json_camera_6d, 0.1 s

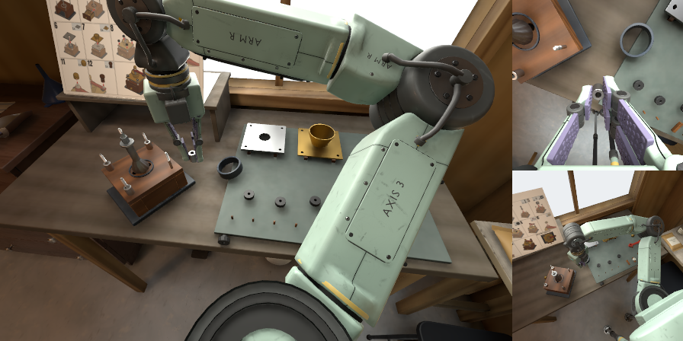R -134 -41 463, 0 67 74, 95 -24 22, 13. Base. Camera 485, 0 -67 -75
{"arm": {"position": [-0.134, -0.041, 0.463], "rotation": [-0.325, -0.702, 0.634, 0.946, -0.242, 0.216], "gripper": 0.013}, "base": [0.000, 0.000, 0.000]}

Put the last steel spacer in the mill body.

{"arm": {"position": [-0.178, -0.067, 0.463], "rotation": [-0.316, -0.710, 0.630, 0.949, -0.239, 0.207], "gripper": 0.000}, "base": [0.000, 0.000, 0.000]}
